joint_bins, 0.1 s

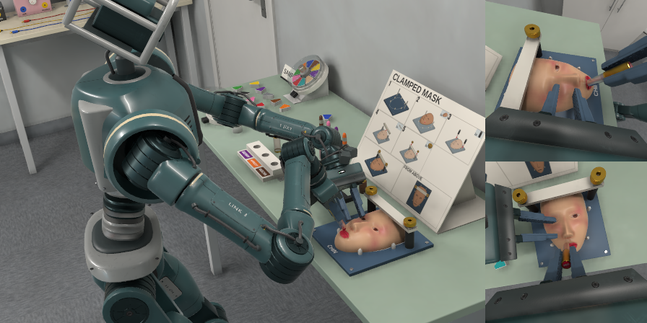R joints 48 28 -66 114 -145 91 58, 450 -63 103, 41 9 -91, 22 -98 0, 15. L joints 50 25 -68 80 -93 50 -48, 507 -22 62, 10 -72 -68, -99 -11 -2, 26. Torso joints 435. Base. Camera 64 -1430 1024, 11 87 -47, 98 -18 -11

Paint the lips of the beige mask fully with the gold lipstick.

128 129 128 129 128 128 128 0 128 128 128 128 128 128 128 61 128 128 128 128
